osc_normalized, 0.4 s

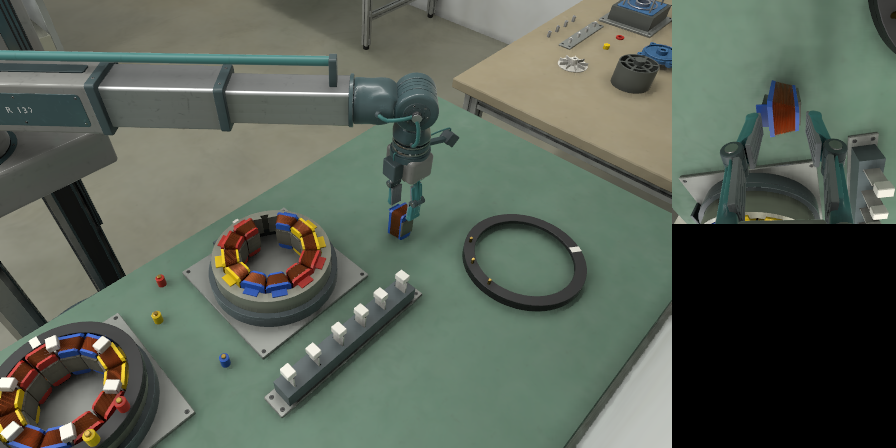R 644 551 83, 0 0 -100, 99 -14 0, 41. Base. Camera 1066 -15 767, -51 47 -73, 69 73 -1

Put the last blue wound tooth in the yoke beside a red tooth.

[0.000, 0.000, -0.022, 0.000, 0.000, 0.000, 0.15, 0.000, 0.000, 0.000]
